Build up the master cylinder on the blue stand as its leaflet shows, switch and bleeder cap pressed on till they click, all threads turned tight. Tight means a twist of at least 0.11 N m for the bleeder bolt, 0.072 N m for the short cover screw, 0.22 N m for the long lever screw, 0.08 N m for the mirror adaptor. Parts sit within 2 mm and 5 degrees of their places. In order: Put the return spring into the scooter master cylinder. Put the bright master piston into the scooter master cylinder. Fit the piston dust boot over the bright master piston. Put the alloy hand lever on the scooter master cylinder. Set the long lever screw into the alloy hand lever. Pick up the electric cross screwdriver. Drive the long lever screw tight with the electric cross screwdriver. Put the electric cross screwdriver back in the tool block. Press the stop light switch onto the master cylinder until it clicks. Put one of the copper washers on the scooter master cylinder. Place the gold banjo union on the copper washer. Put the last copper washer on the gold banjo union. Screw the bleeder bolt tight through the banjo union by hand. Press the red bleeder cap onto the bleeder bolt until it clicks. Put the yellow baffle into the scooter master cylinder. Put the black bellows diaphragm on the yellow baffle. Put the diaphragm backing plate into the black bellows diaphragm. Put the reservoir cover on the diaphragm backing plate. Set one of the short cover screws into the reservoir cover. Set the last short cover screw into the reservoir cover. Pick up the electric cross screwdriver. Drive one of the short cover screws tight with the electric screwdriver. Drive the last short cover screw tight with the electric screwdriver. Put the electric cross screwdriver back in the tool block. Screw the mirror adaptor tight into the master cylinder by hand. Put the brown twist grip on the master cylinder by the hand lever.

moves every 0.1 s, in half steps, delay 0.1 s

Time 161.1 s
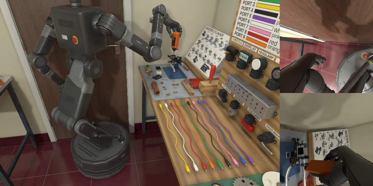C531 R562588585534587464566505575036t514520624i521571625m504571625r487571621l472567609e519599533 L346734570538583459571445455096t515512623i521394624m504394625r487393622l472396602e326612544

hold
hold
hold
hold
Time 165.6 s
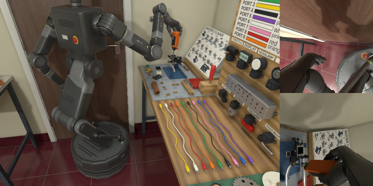C531 R562586585533587464566506575036t516520624i522571626m504571625r488571621l472566609e519598534 L346734570538583459571445455096t515512623i521394624m504394625r487393622l472396602e326612544

R497504504
R499506503502500499500
R499508503
R500506504
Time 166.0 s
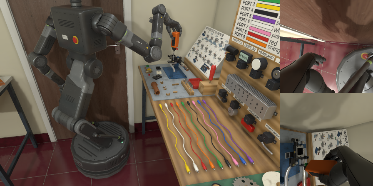C531 R562588585535587466566503575036t516520624i522571626m504571625r488571621l472566609e518600532 L346734570538583459571445455096t515512623i521394624m504394625r487393622l472396602e326612544

R500506504
R499506503
R499508503
hold
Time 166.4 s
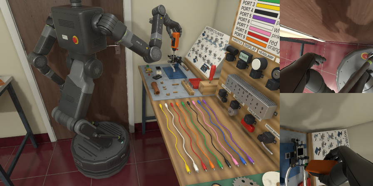C531 R562588585535587466566502575036t516521624i522571626m504571625r488571621l472566609e518601532 L346734570538583459571445455096t515512623i521394624m504394625r487393622l472396602e326612544

hold
R501508502
R501508502
hold
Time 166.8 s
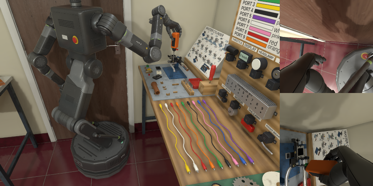C531 R562589585536587466566502575036t515520624i522571626m504572625r488572621l472566609e518601532 L346734570538583459571445455096t515512623i521394624m504394625r487393622l472396602e326612544

hold
hold
hold
hold
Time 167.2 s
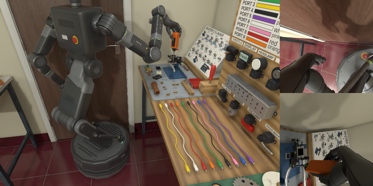C531 R562589586536587467566502575036t513520624i522570625m504572625r488572621l472566609e518601532 L346734570538583459571445455096t515512623i521394624m504394625r487393622l472396602e326612544

Rt507538486i498480494r501495499
hold
R501506497t513540486i498483495r500495499
hold
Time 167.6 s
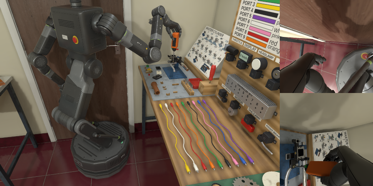C531 R562589586537587468564501576036t509519624i521568625m505572624r488573621l472566609e518601531 L346734570538583459571445455096t515512623i521394624m504394625r487393622l472396602e326612544

hold
Rt515540486
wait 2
Rt516540485m499490498
R502508499
hold
Rt517541485
hold
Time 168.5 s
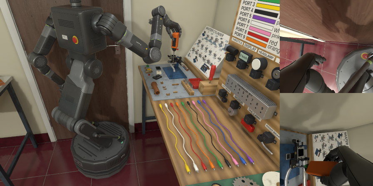C531 R562589586537587468564501577036t510519624i521568625m504572624r488573621l472566609e518601531 L346734570538583459571445455096t515512623i521394624m504394625r487393622l472396602e326612544

Rt518541484
hold
Rt519541484
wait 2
R501504497498500501500t520541484r500496500
R501500497498492501500
R500498496497486504500
R499496498497484504500r500495499
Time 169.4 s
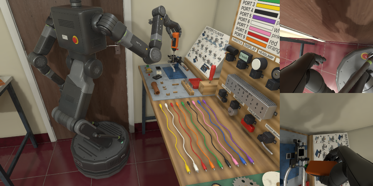C531 R562589585539587471557502582036t514519624i521569625m504572624r488572621l472566609e518601530 L346734570538583459571445455096t515512623i521394624m504394625r487393622l472396602e326612544

R499496498498484501500
R497496499500484500500i499480494
R497494499500486500500
R498494501500488500500
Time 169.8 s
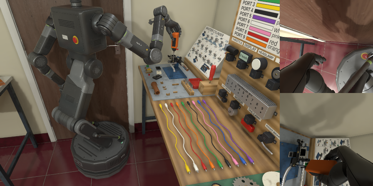C531 R562588585542587475546503589036t519520624i521571625m504571625r487571621l472566609e518601527 L346734570538583459571445455096t515512623i521394624m504394625r487393622l472396602e326612544

Rt510539485i498478493r501496499
hold
Rt507538486i499477493
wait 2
R497494504504498498500
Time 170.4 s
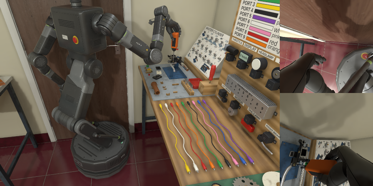C531 R562588585542587476542504591036t520521624i521571625m504571625r488570621l472566609e519601526 L346734570538583459571445455096t515512623i521394624m504394625r487393622l472396602e326612544

R497494504502492499500t506538485
R499494503501488497500
R499494503501490497500t504537486
R497494504502494499500
